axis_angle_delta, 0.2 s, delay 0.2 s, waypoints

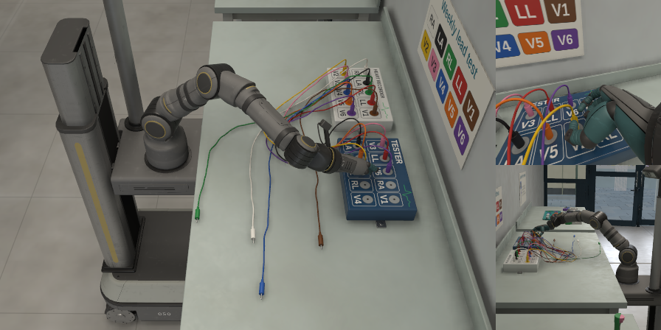R 616 -230 926, 43 64 -63, 83 -56 1, 10, tips 14 23 91, 14 56 92, 5 36 62. Base. Camera 332 -1189 1917, -1 69 -72, 100 1 -1

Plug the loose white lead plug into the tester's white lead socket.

position: -5.4 -4.8 3.7; rotation: -0.92 0.25 0.29 11.2; gripper: 1.0; thumb: 0.0 0.0 0.0; index: 0.0 0.0 0.0; middle: 0.0 0.0 0.0
base: 0.0 0.0 0.0
